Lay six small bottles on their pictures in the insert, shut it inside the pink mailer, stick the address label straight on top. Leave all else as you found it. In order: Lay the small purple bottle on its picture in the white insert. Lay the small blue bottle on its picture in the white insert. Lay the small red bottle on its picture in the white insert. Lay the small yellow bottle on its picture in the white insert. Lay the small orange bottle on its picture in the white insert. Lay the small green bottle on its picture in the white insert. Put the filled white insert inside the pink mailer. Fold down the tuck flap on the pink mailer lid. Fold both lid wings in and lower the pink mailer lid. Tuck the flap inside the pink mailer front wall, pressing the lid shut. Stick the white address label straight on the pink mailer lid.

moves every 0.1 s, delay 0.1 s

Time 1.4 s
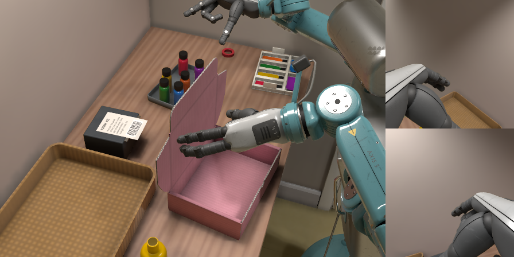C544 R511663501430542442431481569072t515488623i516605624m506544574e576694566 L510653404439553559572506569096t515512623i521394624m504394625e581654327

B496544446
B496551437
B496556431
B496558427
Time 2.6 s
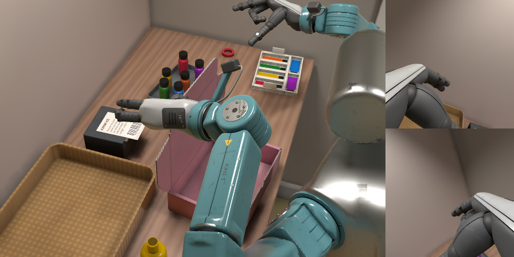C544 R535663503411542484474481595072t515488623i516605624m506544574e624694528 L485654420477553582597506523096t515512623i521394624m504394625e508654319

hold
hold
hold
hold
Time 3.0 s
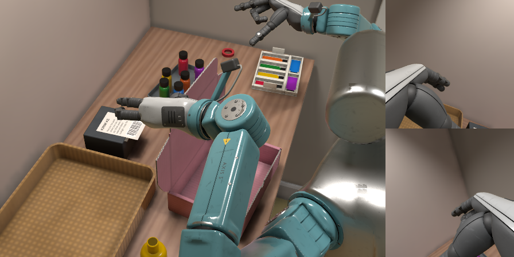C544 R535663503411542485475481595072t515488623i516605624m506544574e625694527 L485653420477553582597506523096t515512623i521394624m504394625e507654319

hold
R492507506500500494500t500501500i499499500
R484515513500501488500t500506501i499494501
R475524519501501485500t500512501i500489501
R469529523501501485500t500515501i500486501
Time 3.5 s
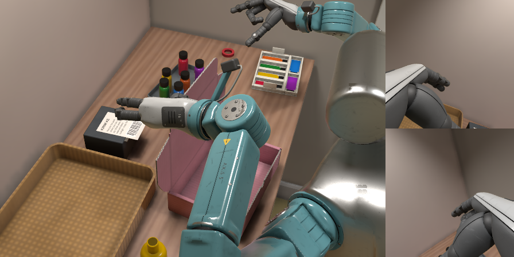C544 R532667506414550485474483595069t515490623i515603624m506544574e623693527 L485653420477553582597506523096t515512623i521394624m504394625e507654319

R467533526501501486500t500513500i500486500
R466533527501501486500t500512500i500487500
R466533527501501485500t500513500i500487500e480498494
R466533527501501485500t500506500i500496500e479495493
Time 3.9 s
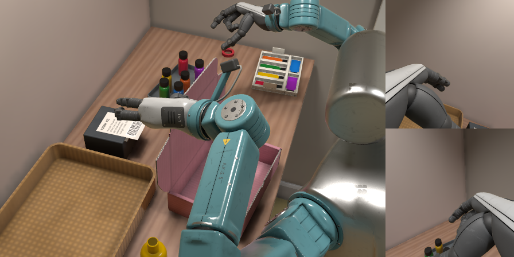C544 R519680517427567486472488595044t515506624i515586625m506544574e616694525 L485653420477553582597506523096t515512623i521394624m504394625e507654319

R466533526500501486500t501515499i501487499m500500498
R466533526501501486500t500502500i500497500m500500501
R466533526501501486500t500502500i500497500m500500501
R467532526501501486500t500504500i500494500m500500501
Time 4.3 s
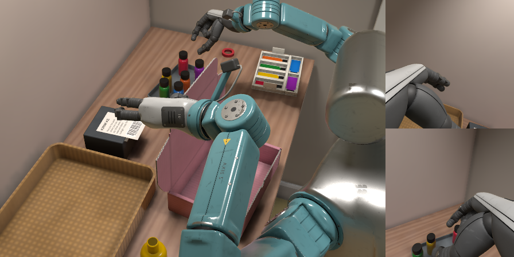C544 R506695528443581487470494595025t516519624i516574625m506544573e605692521 L485653420477553582597506523096t515512623i521394624m504394625e507654319

R471527522501501486500t500515497i501484497m500500497
R478520516501501487500t499500500i500502500m500499500
R488511509501501492500m500500501
R495503503501501497500
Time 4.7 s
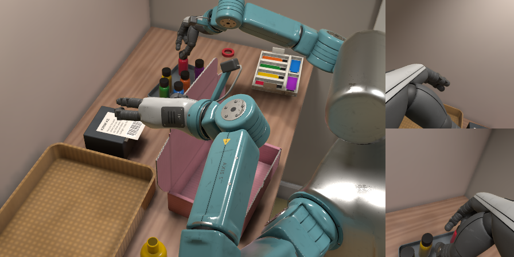C544 R495707537461591488470500596013t515526623i516565624m506543573e590688512 L485653420477553582597506523096t515512623i521394624m504394625e507654319

Rt500496501
hold
R500500500
R505502504501497499500
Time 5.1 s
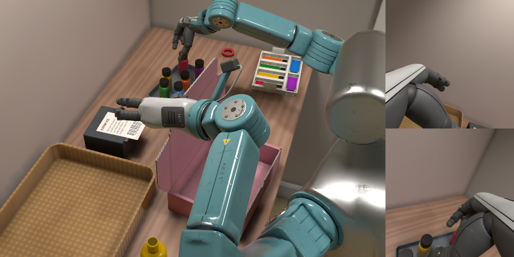C544 R494708538463592489471500596027t515518625i515576625m506544575e588687510 L485653420477553582597506523096t515512623i521394624m504394625e507654319

R513506509502493496500
R524510516502489494500
R533514522503488494500e530508522
R534516523503487494500
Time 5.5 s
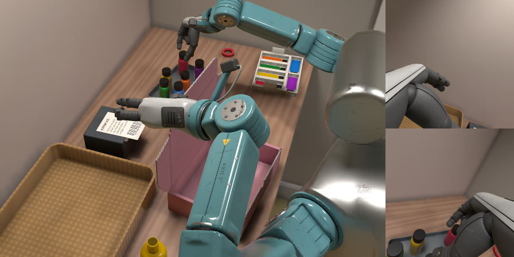C544 R499710541469594488463499593027t515518625i515576625m506544575e592689514 L485653420477553582597506523096t515512623i521394624m504394625e507654319

R528514519503487493500
R518509512502490495500
R508504506
R502501502500499499500
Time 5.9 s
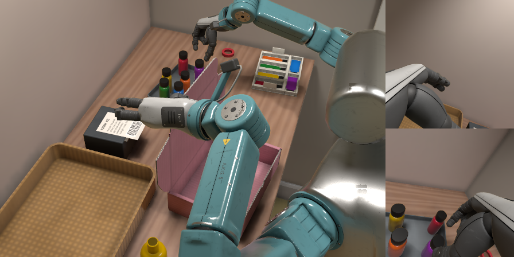C544 R511716549479597488447499585027t515518625i515576625m506544575e603692520 L485653420477553582597506523096t515512623i521394624m504394625e507654319

R500500500
hold
R499502500t501505499i500498500
R496512501t501507499i500496500
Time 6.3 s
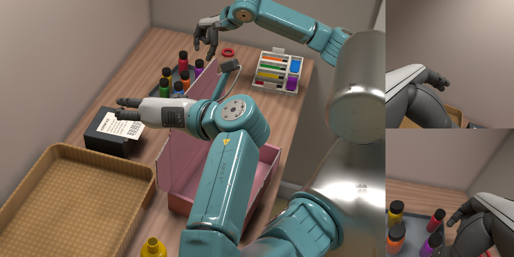C544 R512716549480597488446500584027t515518625i515576625m506544575e603692520 L485653420477553582597506523096t515512623i521394624m504394625e507654319

R494522501t500506500
R495522501t500504500i500496500
R498515500t500503500i500496500
R499507499t500504500
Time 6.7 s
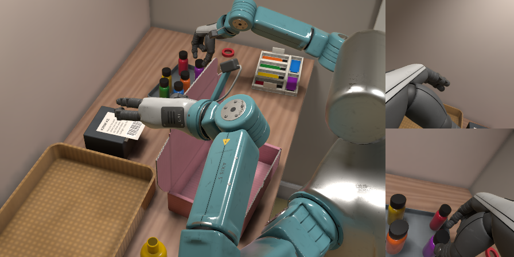C544 R510723550480597488447500585018t515524624i516572625m506544575e602695519 L485654420477553582597506523096t515512623i521394624m504394625e507654319

R500504500i500496500
R500502500t500503500i500496500
Rt500504500
Ri500496500
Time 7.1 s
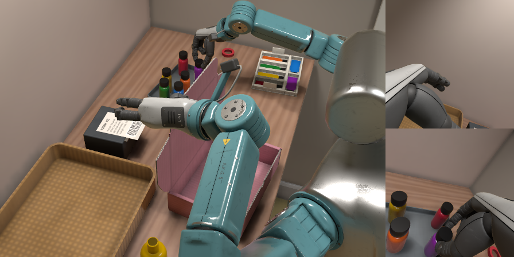C544 R510725550480597488447500584013t515528624i516567625m506544575e602697519 L485653420477553582597506523096t515512623i521394624m504394625e507654319

R500498500t499500500i499500500
R500489500t500503499i500496499m500500499
R503479500t501508498i501491498m500500497
R517475499503495498500t501511497i501489497
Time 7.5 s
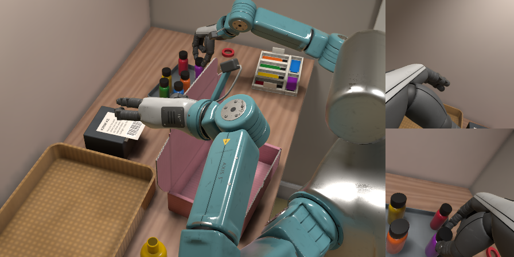C544 R510722550480597488447500585012t515529624i515566625m506544574e602696519 L485654420477553582597506523096t515512623i521394624m504394625e507654319

R533480498507489495500m500500497e530491515
R543487498509486494500t501512497i501489497m500500497
R547494497508485493500m500500497
R548498497508485493500m500500497
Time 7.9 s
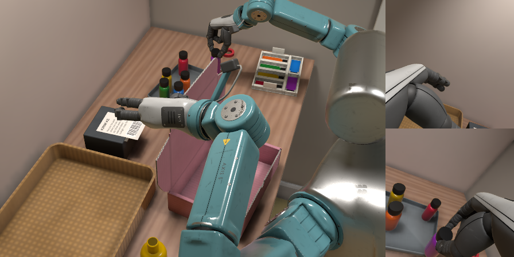C544 R524715549488599495434496575010t515530624i515565625m506544570e613692524 L485653420477553582597506523096t515512623i521394624m504394625e507654319

R548499497508486493500m500500497
R548499497508486493500
R548499497508485493500m500500497
R548500497508485494500
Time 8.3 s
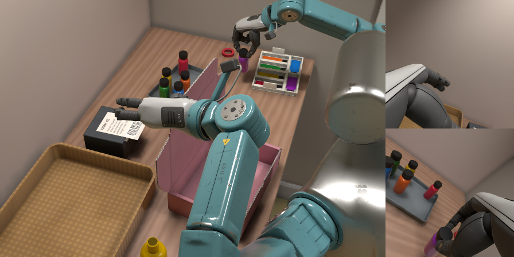C544 R544714548497600506420494559010t515530624i515565625m506544567e631694528 L485653420477553582597506523096t515512623i521394624m504394625e507654319

R548500497508486494500m500500497
R549500497508486493500
R549501497508486493500e547494491
R548503497508486493500t500511497m500501499
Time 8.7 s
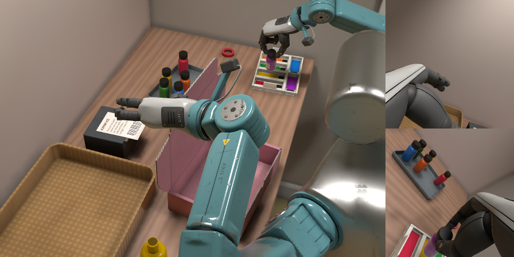C544 R565714547504598518409496541010t515530624i515565625m506544564e651694527 L485653420477553582597506523096t515512623i521394624m504394625e507654319

R545506497507487494500
R531514498504491496500
R515519499
R505514500
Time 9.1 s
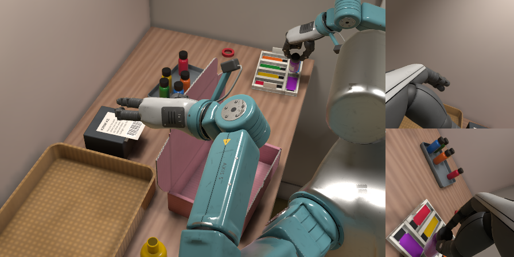C544 R581718546506596528403499526010t515530624i515565625m506545563e669692521 L485653420477553582597506523096t515512623i521394624m504394625e507654319

hold
hold
hold
hold
hold
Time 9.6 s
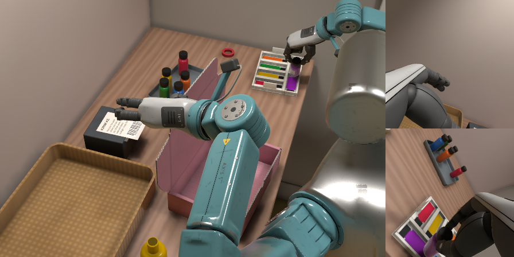C544 R581720546507596527403499526010t515530624i515565625m506545563e671693520 L485653420477553582597506523096t515512623i521394624m504394625e507653319

R499508500t501509498i502492498
R498516499t500507498i501493498
R496520489t500506499i501495499
R494519480t500505499m500500501
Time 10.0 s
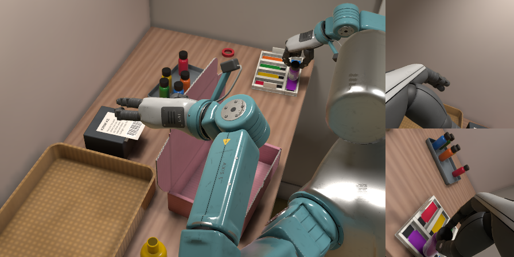C544 R581725546507596527404499526011t515530624i515565625m506545563e671694520 L485653420477553582597506523096t515512623i521394624m504394625e507653319

R493520476t500504499i500496499m500500502
R495521480m500499503
R499513495i501496499
R502504509t501503499m500499502
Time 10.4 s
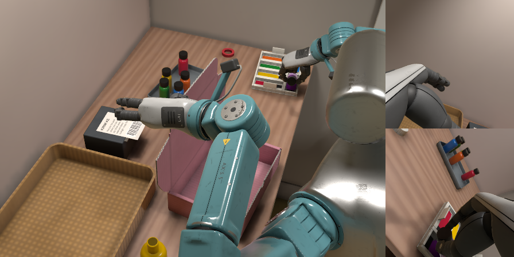C544 R578733537507596527403499526011t514529624i515566625m507544565e670696520 L485653420477553582597506523096t515512623i521394624m504394625e507653319

R502506509i501497499m500500502
R500513501m500500502
R500510500i500497500
R501503503
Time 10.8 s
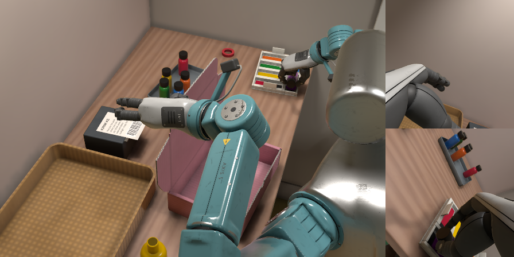C544 R579736539507596527403500526011t515529624i516566625m507544567e671697520 L485653420477553582597506523096t515512623i521394624m504394625e507653319

R501503504t500503500m500500501
R501507502
R500506501
hold
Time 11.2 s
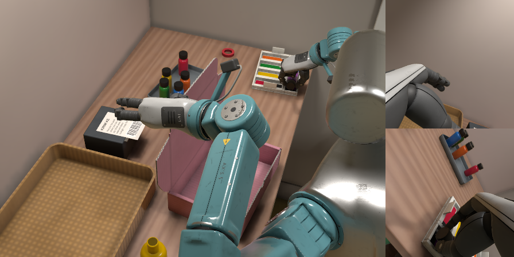C544 R579738541507596527403500526011t515529624i515566626m507544568e671697520 L485653420477553582597506523096t515512623i521394624m504394625e507653319

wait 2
R500499500t500502500i500498500
Rt500499500i500499500
R500499500i500501500
R500498500t500498500i500502500
Rt500498500i500503500
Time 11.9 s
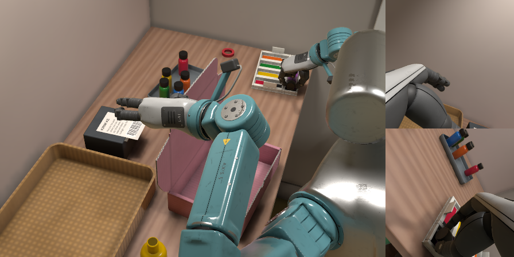C544 R579738541507596527403499526013t515527625i515567626m507544568e671697520 L485653420477553582597506523096t515512623i521394624m504394625e507653319

R500497500t500497500i500503500
R500488499t500492500i500508500m500500502
R498477498500499500500t500492500
R487468494500495500500m500500505e484492508
